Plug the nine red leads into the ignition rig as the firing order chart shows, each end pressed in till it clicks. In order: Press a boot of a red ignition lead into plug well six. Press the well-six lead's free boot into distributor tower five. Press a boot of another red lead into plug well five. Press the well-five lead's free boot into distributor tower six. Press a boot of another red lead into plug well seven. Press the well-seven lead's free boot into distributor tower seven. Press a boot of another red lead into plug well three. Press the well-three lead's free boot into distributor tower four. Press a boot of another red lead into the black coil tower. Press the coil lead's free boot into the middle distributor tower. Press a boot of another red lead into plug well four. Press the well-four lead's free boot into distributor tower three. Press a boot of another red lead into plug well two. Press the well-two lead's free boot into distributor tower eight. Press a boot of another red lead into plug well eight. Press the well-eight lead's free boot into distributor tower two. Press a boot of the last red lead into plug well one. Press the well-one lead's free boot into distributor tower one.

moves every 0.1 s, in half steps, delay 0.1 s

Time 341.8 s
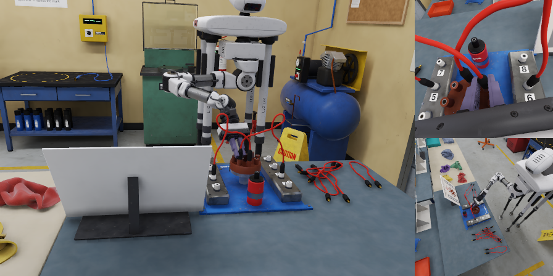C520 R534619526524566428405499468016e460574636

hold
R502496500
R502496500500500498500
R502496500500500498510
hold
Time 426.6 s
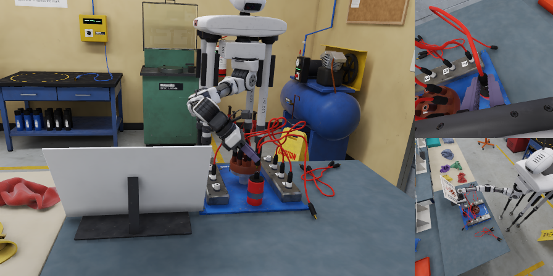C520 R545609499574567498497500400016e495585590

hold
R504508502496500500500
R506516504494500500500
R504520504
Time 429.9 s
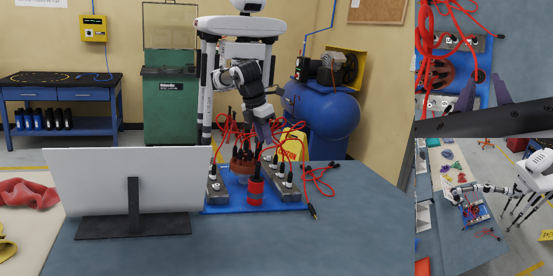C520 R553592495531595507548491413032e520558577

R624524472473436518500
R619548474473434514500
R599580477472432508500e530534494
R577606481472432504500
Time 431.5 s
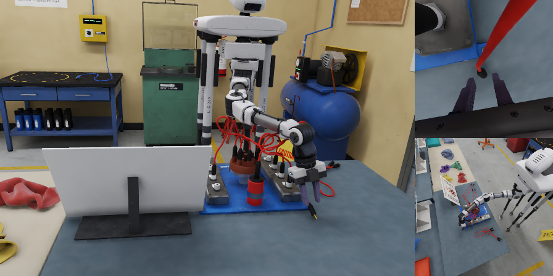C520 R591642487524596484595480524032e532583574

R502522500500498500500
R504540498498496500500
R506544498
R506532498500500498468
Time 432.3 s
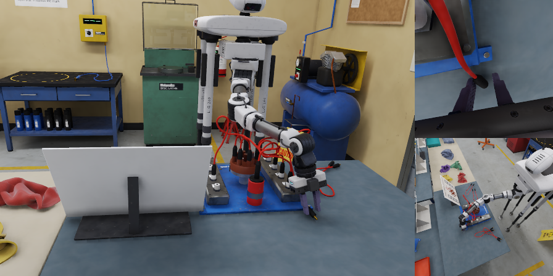C520 R593650486524596483595481526032e535587575

hold
R500496500500502500500
R500464504500508500500
R501424510502518502500e478458497
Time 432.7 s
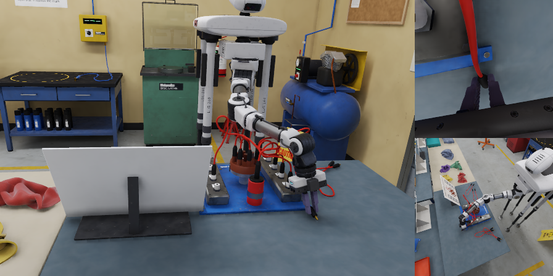C520 R593649486524596483595481525016e534587575

R503392516504532506500e484438495
R506380524507546508500e492430495
R508376528509552507500
R506376528511554507500e512422499
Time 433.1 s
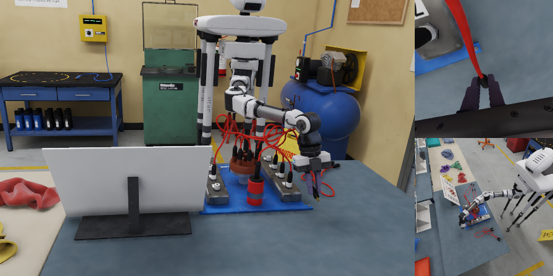C520 R593630489517597481598483504016e530576574

R506374528510556505500e522420499
R506372530510556505500e532422500
R504374530512556505500e540428503
R504374528512556503500e547432507
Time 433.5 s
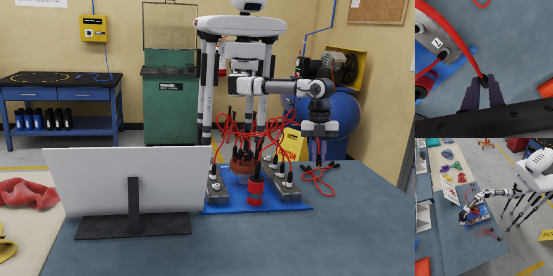C520 R594604495506598483593488464016e534560574

R500376530512558501500e543432511
R494382534514560499500e539438513
R481396539514560497500e519444513
R467416542514562495500
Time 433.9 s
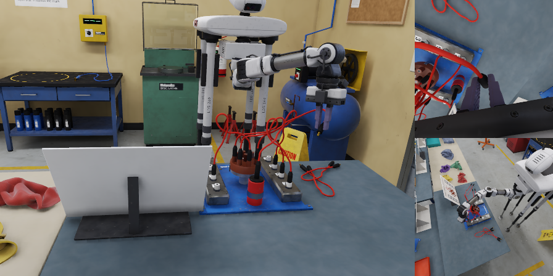C520 R594575503500600493566494425016e543544577

R451440545512564493500
R437460550511564489500
R421484555509562487500
R410506558507562486500e362514531
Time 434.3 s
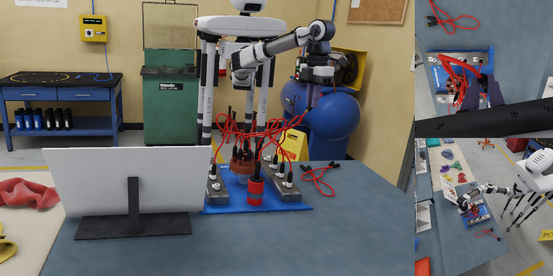C520 R585564511503600499532498405016e533541579

R400528557505558484500e349526546
R396544557503554484500e349540558
R394552557501552484500e356548570
R395556555499550484500e367552581
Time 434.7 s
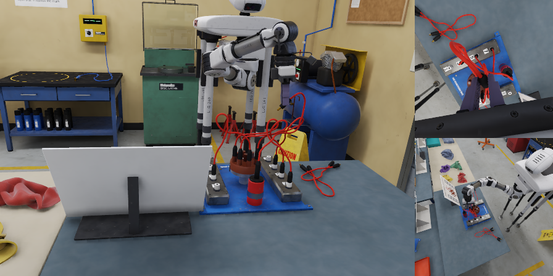C520 R563570525514599497485499401016e496548592

R395556555497550484500e378552592
R399558553495550484500
R413562548491554483500
R432568537487556479500
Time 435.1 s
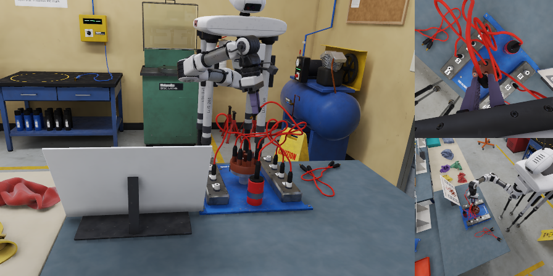C520 R544580534522597488455499411016e477556606

R467572518480554475500e440574590
R500572500476552476500
R527572488472546478500
R539572483473540480500
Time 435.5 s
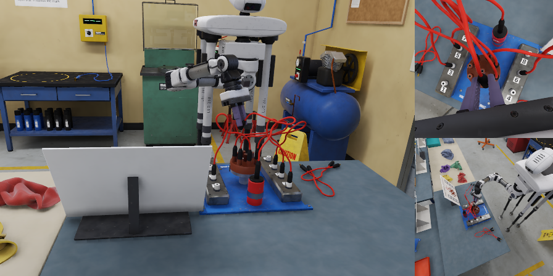C520 R535595539528590466424500435016e464571625

R531566488481526487500
R516554495491512493500e501536510
R504532498e499518508
R502512500498500500500
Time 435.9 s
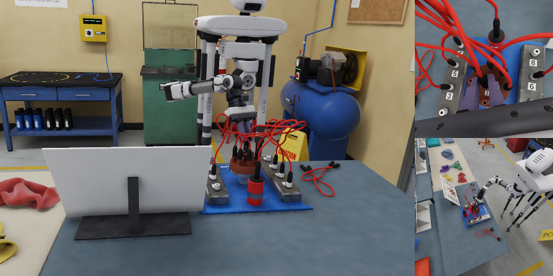C520 R541608536528581449412500452016e463584629

hold
hold
R496508498495500490500
R494514496489500481500
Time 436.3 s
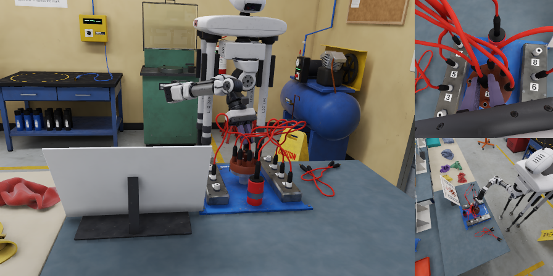C520 R541610536528581448412500452016e463585629

R496518498491500485500
R500514500496500494500
R500512500
R500512500
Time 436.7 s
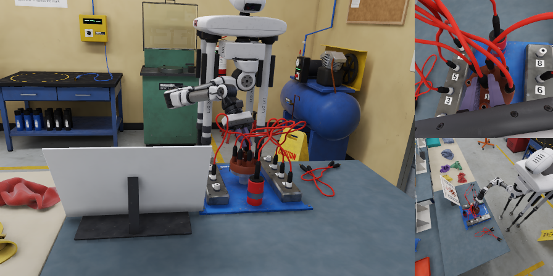C520 R541613536535575444412505452016e463593635

hold
hold
R500508502
hold
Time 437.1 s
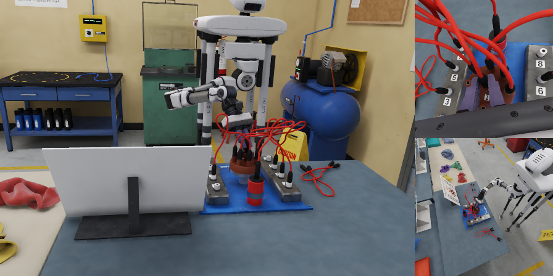C520 R541614535535574443412505452016e463594635

R500506502
R498498504
R496490506
R496488506
R498494506
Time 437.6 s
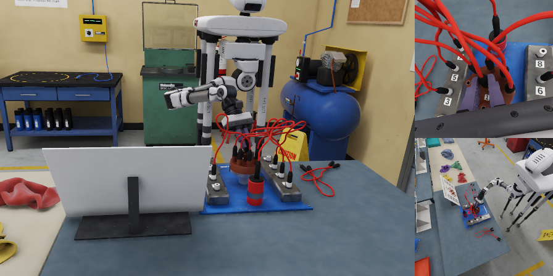C520 R541613536535575444412505452016e463594635

R500504500
R500510498
R500510500
R500514500
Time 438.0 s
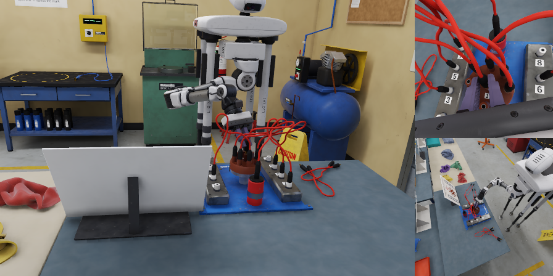C520 R540613536535575444412505452016e463593635

hold
hold
R502504496
R503496492
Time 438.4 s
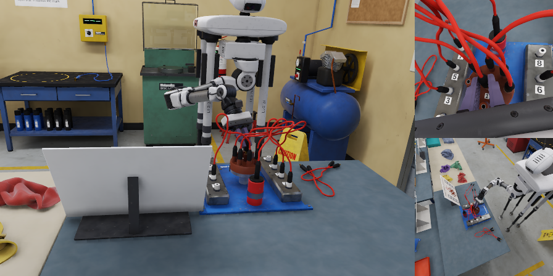C520 R540613536535574443412505452016e463594636

hold
R502498498
R500504500e498496502
R500508500
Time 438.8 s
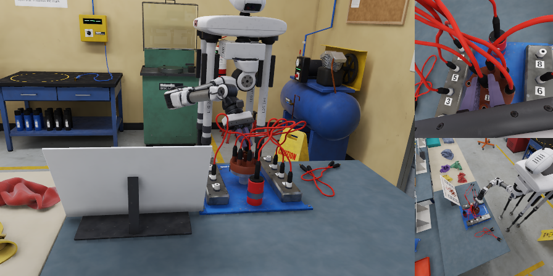C520 R541613535535575444412505452016e463593634

R500510500
R500510500
R502510500
hold
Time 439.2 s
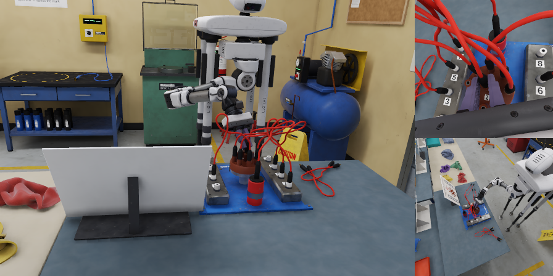C520 R541614535535575444412505452016e463593635

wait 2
R500502500
R498496500
R498490500
R498482500
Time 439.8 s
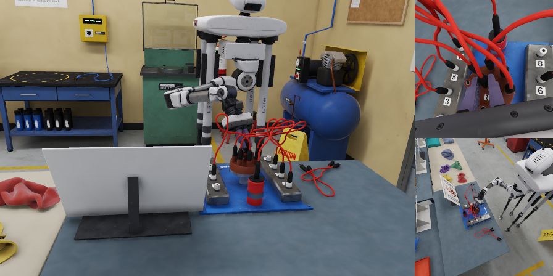C520 R541614535535575444412505452016e463593635

R500480500
R500482500
R500488500
hold
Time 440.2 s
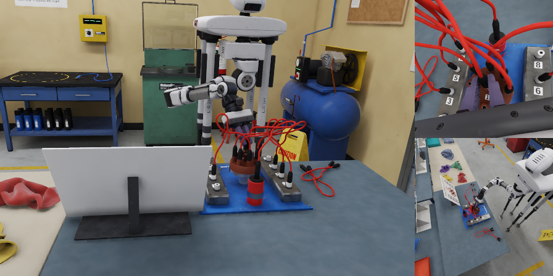C520 R540610535535575444412505452016e463591634

hold
hold
R502510498494500498500
R504518498490500497500
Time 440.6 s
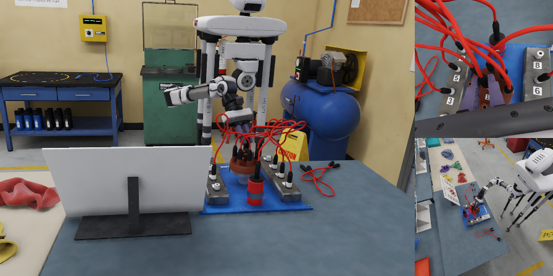C520 R541609535535575444412505452016e463591634

R504520500
R502514500
R500514500
R500512500
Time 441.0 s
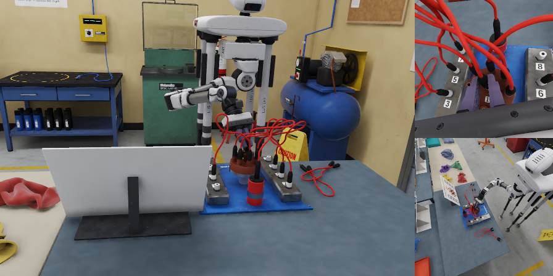C520 R541613535536572441412504452016e463595636

R500514500
hold
hold
R500506500e498488496
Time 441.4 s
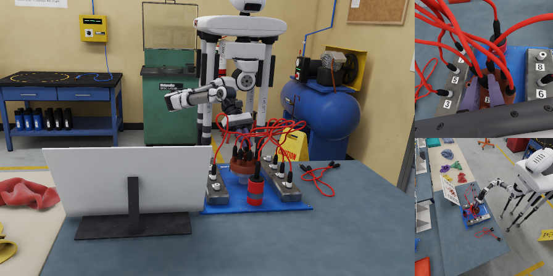C520 R541613535536571440412504452016e463596637

R500498500
R500492500
R500486500
R500480500
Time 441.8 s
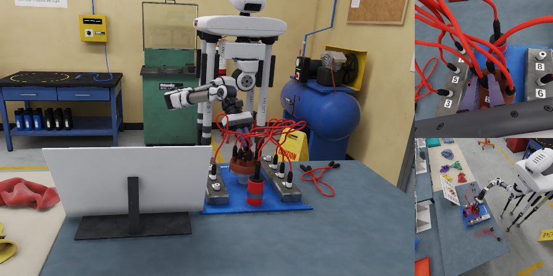C520 R541612535536572441412504452016e463594636

R500480500
R500486500
hold
hold
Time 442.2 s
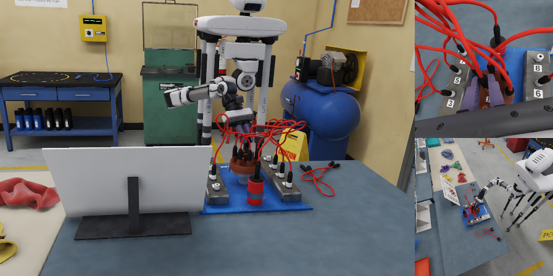C520 R541609535536572441412504452016e463592635

hold
R495508508490500499500
R491514517482500495500
R493516513486500495500
R498514504
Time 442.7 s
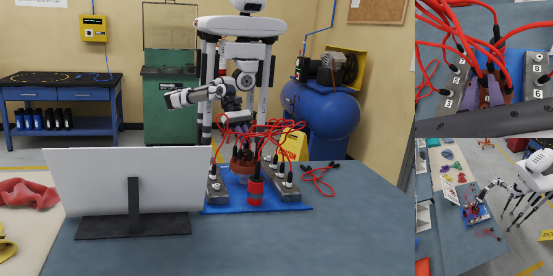C520 R540610537537568436412502452016e463597640

R500514500
R500512500
R500512502
R500512502
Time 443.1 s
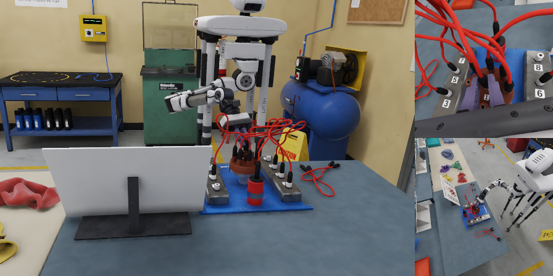C520 R540613537538566435412502452016e463601643

hold
R500512500
R500512500504500502500
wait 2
R500506500
R500498500
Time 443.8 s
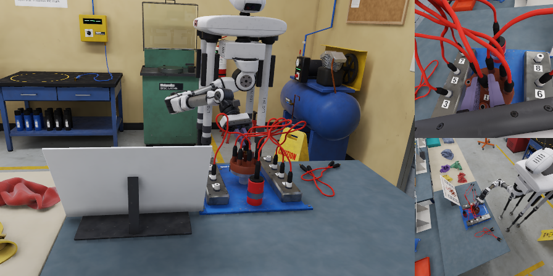C520 R540613537538565434412501452016e463601643

R500492500e494480494
R500486502e496482494
R500482502e498484494
R500480500
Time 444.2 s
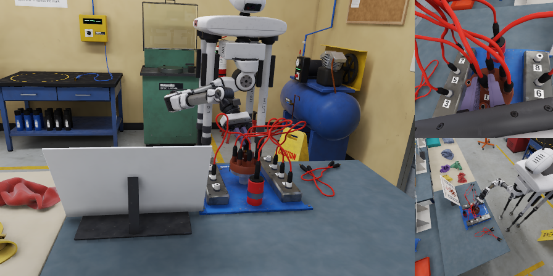C520 R540611537537566435412502452016e462598642

hold
hold
hold
R504506498
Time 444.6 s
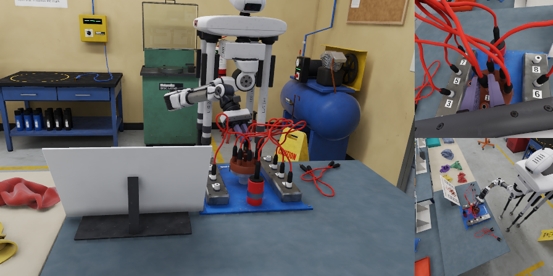C520 R540609537537566435412502452016e462597642

R508510495498500498500
R506514496
R502514498
R500514500
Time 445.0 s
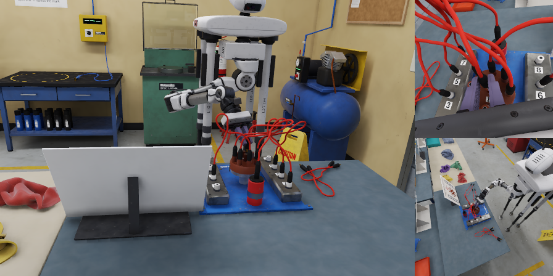C520 R541611536538565434412502452016e463599641

R500512502
R500512502
R500510500
R500510500
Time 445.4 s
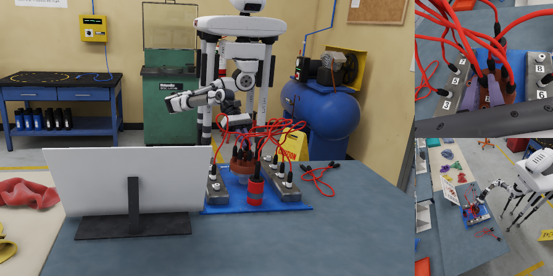C520 R541613537538565434412502452016e463600642

hold
hold
R500504500
R500496500
R500490500
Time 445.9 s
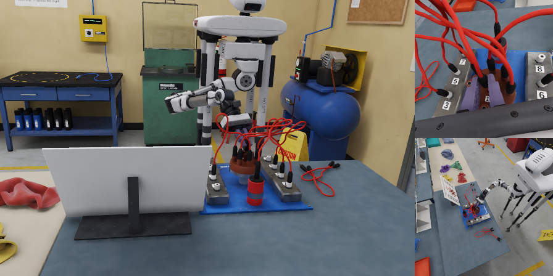C520 R541613537538565434412502452016e463601642

R500484502
R500482500
R500482500
R500488500
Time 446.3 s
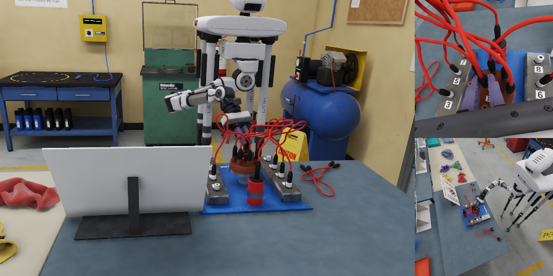C520 R541610537538565434412502452016e463599641

hold
R500498500
hold
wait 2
R496506498
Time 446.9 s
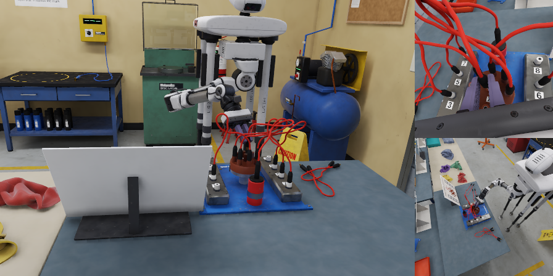C520 R541609537538565434412502452016e463598641

R494512496
R494516496
R498516498500500502500
R500514500
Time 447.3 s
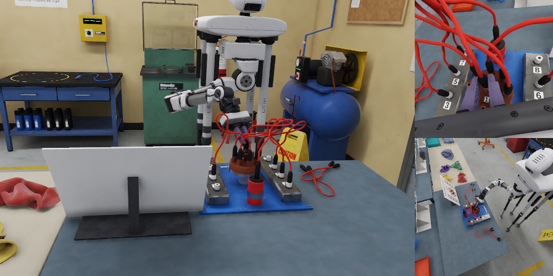C520 R540611536538565434412502452016e463599642

R500512500
R500512500
R500512500e498498504
Re498498502
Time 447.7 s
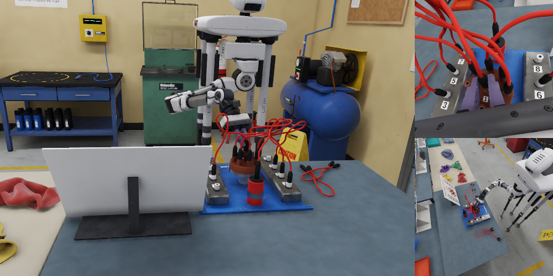C520 R540613536537565434412501452016e463601642

hold
hold
hold
R500504500
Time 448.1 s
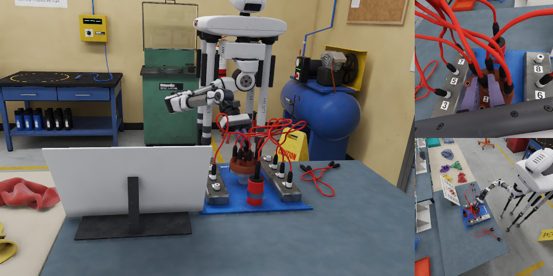C520 R540613536538565434413501452016e463601643

R496496500
R496486500
R496482500
R500482500
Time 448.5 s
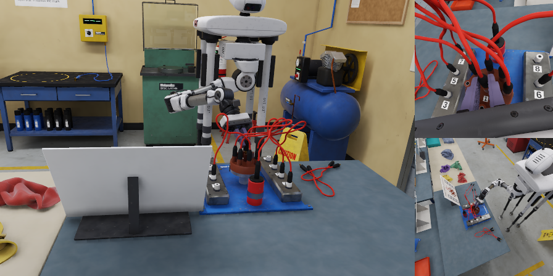C520 R540612536537566434412501452016e463600642

R502482500
R500488500
R500494500
hold
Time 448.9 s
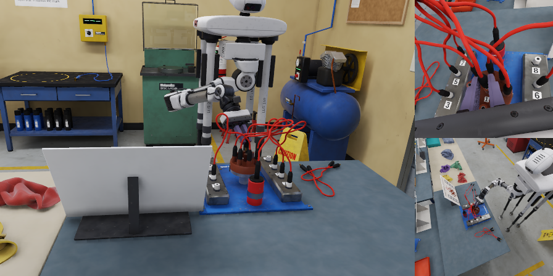C520 R540609536537566434412501452016e462598641

hold
R502510502
R504520502
R504522500
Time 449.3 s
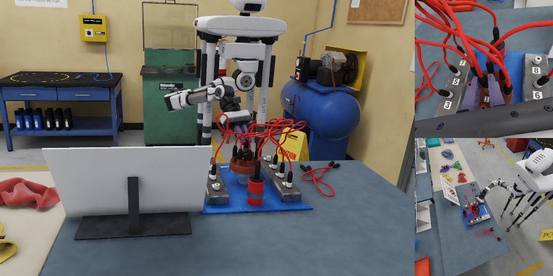C520 R540610536537566434412501452016e463598641

R502518500
R500518500
R500524500
R502528500
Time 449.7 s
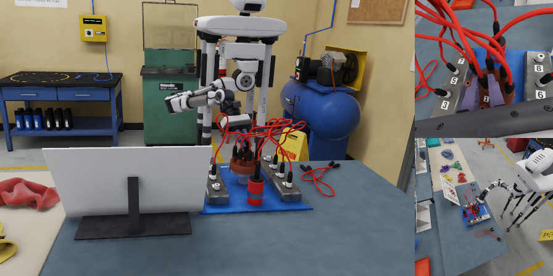C520 R540614536537565434412501452016e463601642

R504530498e502510504
R504526498
hold
R502508498
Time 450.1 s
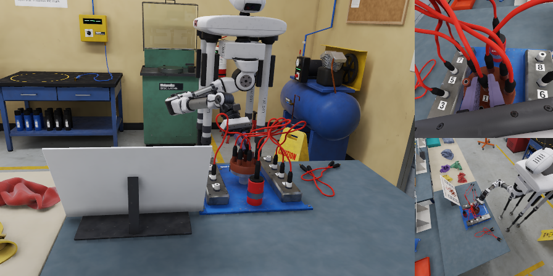C520 R540616536537564433412501452016e464603643

R500498500
hold
hold
hold
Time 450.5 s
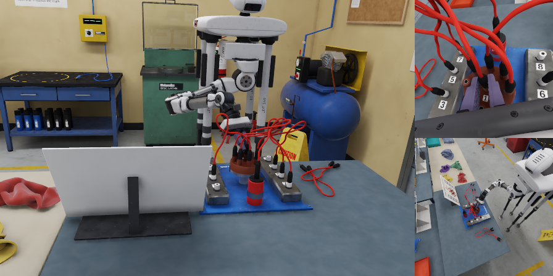C520 R540616536537566434412501452016e464602643

R502496502500500500510
R502496502500500500509
hold
hold
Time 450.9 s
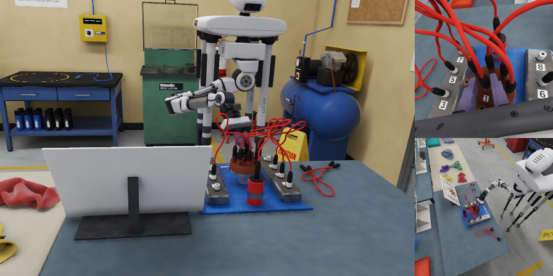C520 R541616536537566434412501452026e464602643

R491490511
R480470533502500500500
R467438552514502507500
R460406563535502520500e471364486
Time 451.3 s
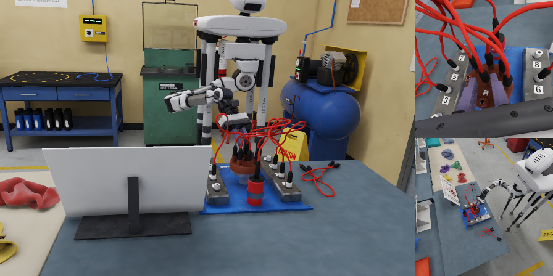C520 R538612541537567435412502452025e462600645

R464386559550500529500e481318453
R471374550556500532500e506314431
R479380539552500529500e524340434
R486398531542500523500e531372450
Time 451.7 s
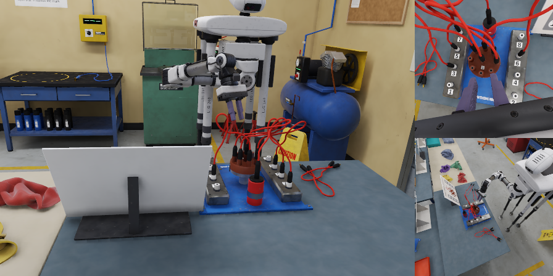C520 R531588552521590462412501453025e459569639

R491430521527500516500
R497466510
R498492502504500502500
hold
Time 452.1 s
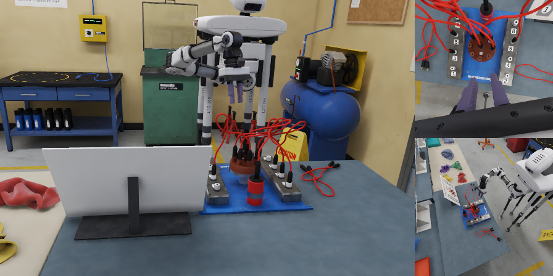C520 R530576556512596477412500453025e464551632

hold
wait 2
B497496500
B491489500
B484481500
